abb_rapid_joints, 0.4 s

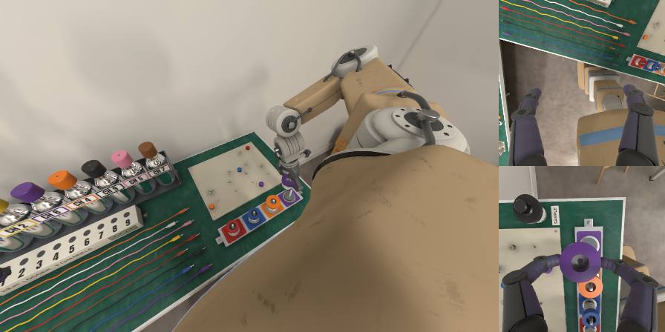R joints 90 70 -123 132 -79 -25 -5, 188 -447 112, -8 -23 -97, -93 36 -1, 50, tips 0 -36 135, 0 31 132. L joints 142 25 -98 114 -84 48 -92, 294 182 448, 0 0 -100, 0 -100 0, 126, tips 0 75 146, 0 -74 147. Torso joints 555. Base. Head -49 51. Camera 66 -60 663, 41 -48 -77, -76 -65 0
T_ROB_R: MoveAbsJ [90.2,69.5,-123.3,132.4,-78.8,-24.6,-4.9], vmax, fine, tool0;
T_ROB_R: g_MoveTo 50.5;
T_ROB_R: Set_thumb [0.0,-36.0,135.4];
T_ROB_R: Set_index [0.0,31.0,132.5];
T_ROB_L: MoveAbsJ [141.7,25.1,-97.9,114.2,-84.0,47.8,-91.6], vmax, fine, tool0;
T_ROB_L: g_MoveTo 126.1;
T_ROB_L: Set_thumb [0.0,74.6,146.0];
T_ROB_L: Set_index [0.0,-74.0,146.6];
Set_torso [554.9];
Set_base [0.0,0.0,0.0];
Set_head [-49.3,50.6];

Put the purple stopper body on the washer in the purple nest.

T_ROB_R: MoveAbsJ [87.6,71.5,-124.0,133.3,-77.4,-26.1,0.3], vmax, fine, tool0;
T_ROB_R: g_MoveTo 35.9;
T_ROB_R: Set_thumb [0.0,-26.1,132.7];
T_ROB_R: Set_index [0.0,18.3,128.2];
T_ROB_L: MoveAbsJ [141.7,25.1,-98.0,114.1,-84.1,47.8,-91.7], vmax, fine, tool0;
